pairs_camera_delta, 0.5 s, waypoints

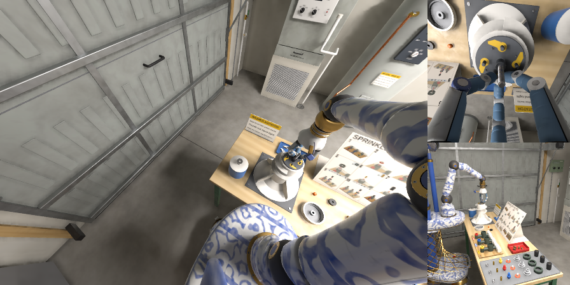R 353 48 602, 0 57 82, -53 -70 48, 12, tips 0 -13 147, 13 8 147, -12 7 147. Base. Camera 1483, 0 -57 -82

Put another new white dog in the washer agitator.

position x=+0 y=-3 z=-5 grip=+5 thumb thumb_x=+0 thumb_y=-4 thumb_z=+0 index index_x=+2 index_y=+1 index_z=+0 middle middle_x=-2 middle_y=+1 middle_z=+0
